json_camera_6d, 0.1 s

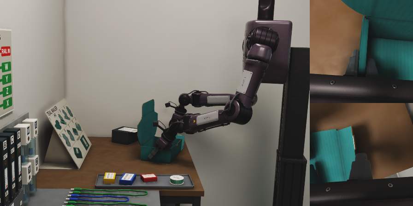R 105 175 2212, -31 94 16, 33 -5 94, 0. L -17 261 1882, -61 74 29, 28 -14 95, 10. Base. Camera 589, 3 -99 -16
{"right": {"position": [0.105, 0.175, 2.212], "rotation": [-0.894, -0.341, 0.291, 0.327, -0.052, 0.943], "gripper": 0.000}, "left": {"position": [-0.017, 0.261, 1.882], "rotation": [-0.744, -0.657, 0.121, 0.281, -0.143, 0.949], "gripper": 0.010}, "base": [0.000, 0.000, 0.000]}

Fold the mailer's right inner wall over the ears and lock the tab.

{"right": {"position": [0.095, 0.185, 2.191], "rotation": [-0.859, -0.391, 0.330, 0.313, 0.107, 0.944], "gripper": 0.000}, "left": {"position": [-0.017, 0.273, 1.884], "rotation": [-0.739, -0.663, 0.121, 0.282, -0.142, 0.949], "gripper": 0.006}, "base": [0.000, 0.000, 0.001]}
